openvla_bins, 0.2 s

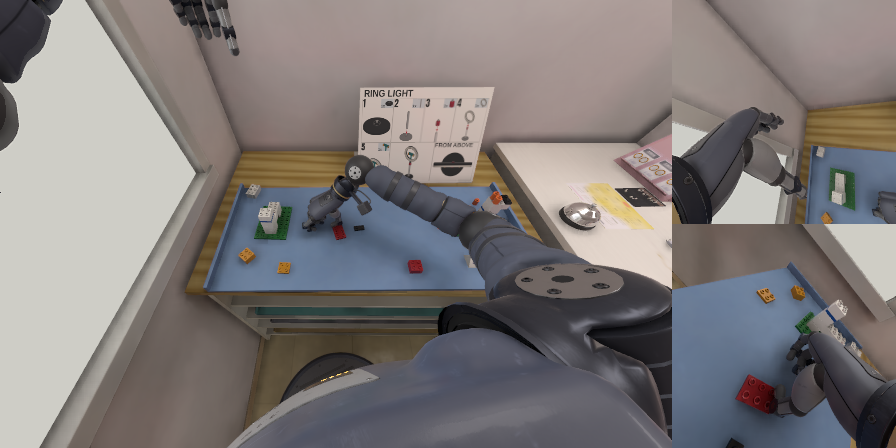R -38 15 691, 0 59 81, -96 22 -15, 26, tips 16 18 106, 16 76 108, 6 44 74, -10 40 66, -22 39 59. L -198 -324 390, 0 60 80, 56 67 -50, 96, tips 15 12 123, 21 -106 124, 4 -106 125, -13 -107 122, -28 -104 102. Head -24 53. Camera 1429, 0 -60 -80

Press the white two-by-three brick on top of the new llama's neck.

125 126 129 128 128 128 70 128 128 128 128 128 128 128 128 128 128 128 128 128 128 128 128 128 128 128 128 128 255 128 128 128 128 128 128 128 128 128 128 128 128 128 128 128 128 128
